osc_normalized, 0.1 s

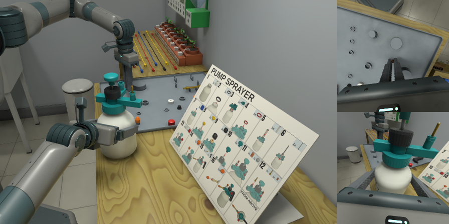R 456 189 93, 2 91 -42, 100 -2 0, 117. L 335 550 44, 0 0 -100, -81 59 0, 9. Base. Camera 836 -485 593, -25 82 -51, 96 29 0

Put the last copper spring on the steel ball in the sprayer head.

[0.000, 0.000, 0.000, 0.000, 0.000, 0.000, -0.68, 0.043, -0.110, 0.092, 0.000, -0.001, -0.072, 0.88, 0.000, 0.000, 0.000]
